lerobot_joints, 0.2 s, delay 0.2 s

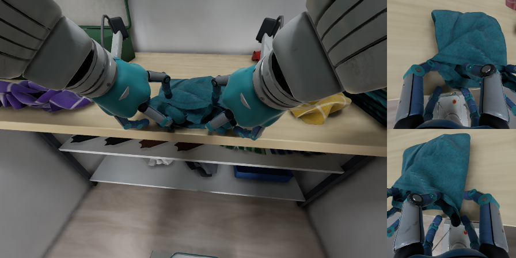R joints 75 33 -91 129 -154 84 75, 387 -38 842, 61 23 -76, -51 -62 -60, 59, tips 0 -36 123, 36 0 123, 0 36 123, -36 0 123. L joints 87 45 -106 136 -157 72 84, 394 106 841, 61 -23 -76, 50 -63 60, 58, tips 0 36 123, 36 0 123, 0 -36 123, -36 0 123. Torso joints 402. Base. Head 5 42. Camera 161 7 1000, 74 7 -67, 9 -100 0
{"right_j1.pos": 75.3, "right_j2.pos": 33.3, "right_j3.pos": -90.7, "right_j4.pos": 129.4, "right_j5.pos": -153.6, "right_j6.pos": 84.4, "right_j7.pos": 74.7, "right_grip.pos": 47, "right_thumb_x.pos": 0.0, "right_thumb_y.pos": -36.3, "right_thumb_z.pos": 123.3, "right_index_x.pos": 36.2, "right_index_y.pos": 0.0, "right_index_z.pos": 123.2, "right_middle_x.pos": 0.0, "right_middle_y.pos": 36.3, "right_middle_z.pos": 122.6, "right_ring_x.pos": -36.4, "right_ring_y.pos": 0.0, "right_ring_z.pos": 122.8, "left_j1.pos": 86.5, "left_j2.pos": 45.3, "left_j3.pos": -106.4, "left_j4.pos": 136.1, "left_j5.pos": -157.5, "left_j6.pos": 72.3, "left_j7.pos": 84.4, "left_grip.pos": 46, "left_thumb_x.pos": 0.0, "left_thumb_y.pos": 35.8, "left_thumb_z.pos": 122.7, "left_index_x.pos": 36.2, "left_index_y.pos": 0.0, "left_index_z.pos": 123.1, "left_middle_x.pos": 0.0, "left_middle_y.pos": -36.1, "left_middle_z.pos": 122.9, "left_ring_x.pos": -36.1, "left_ring_y.pos": 0.0, "left_ring_z.pos": 123.1, "t1.pos": 402.1, "forward.pos": 0.0, "left.pos": 0.0, "turn_left.pos": 0.0, "pan.pos": 5.1, "tilt.pos": 41.9}

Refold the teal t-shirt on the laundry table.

{"right_j1.pos": 75.5, "right_j2.pos": 33.6, "right_j3.pos": -89.9, "right_j4.pos": 129.8, "right_j5.pos": -151.7, "right_j6.pos": 84.2, "right_j7.pos": 74.3, "right_grip.pos": 47, "right_thumb_x.pos": 0.0, "right_thumb_y.pos": -36.4, "right_thumb_z.pos": 123.2, "right_index_x.pos": 36.7, "right_index_y.pos": 0.0, "right_index_z.pos": 122.5, "right_middle_x.pos": 0.0, "right_middle_y.pos": 36.7, "right_middle_z.pos": 122.6, "right_ring_x.pos": -35.8, "right_ring_y.pos": 0.0, "right_ring_z.pos": 122.8, "left_j1.pos": 87.1, "left_j2.pos": 45.4, "left_j3.pos": -105.9, "left_j4.pos": 136.2, "left_j5.pos": -155.1, "left_j6.pos": 71.6, "left_j7.pos": 84.0, "left_grip.pos": 46, "left_thumb_x.pos": 0.0, "left_thumb_y.pos": 35.6, "left_thumb_z.pos": 122.6, "left_index_x.pos": 36.5, "left_index_y.pos": 0.0, "left_index_z.pos": 123.0, "left_middle_x.pos": 0.0, "left_middle_y.pos": -36.6, "left_middle_z.pos": 123.0, "left_ring_x.pos": -36.4, "left_ring_y.pos": 0.0, "left_ring_z.pos": 123.0, "t1.pos": 402.1, "forward.pos": 0.1, "left.pos": 0.0, "turn_left.pos": 0.0, "pan.pos": 5.0, "tilt.pos": 41.8}
